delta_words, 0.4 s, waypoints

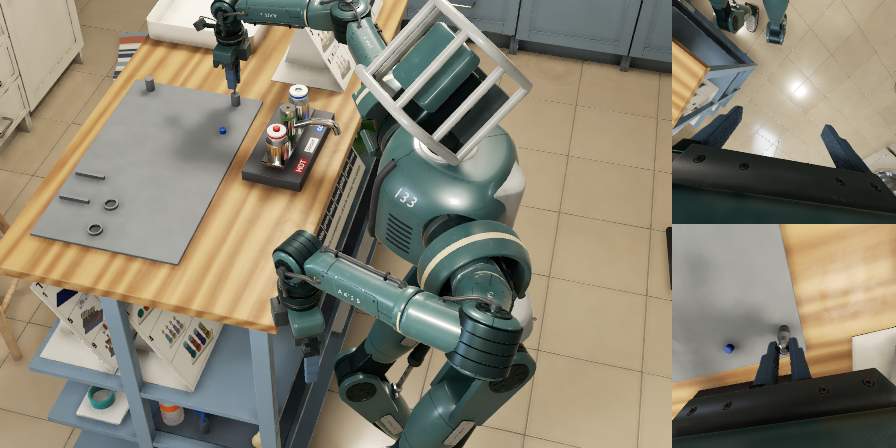R -246 1407 1876, 0 100 0, 30 0 95, 15. L -53 1228 944, 0 100 0, 25 0 -97, 110. Base. Camera 1485, 0 71 70, 100 0 0

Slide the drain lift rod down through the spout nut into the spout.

R up 5 tipaway 0 close 6 L right 0 B500500500
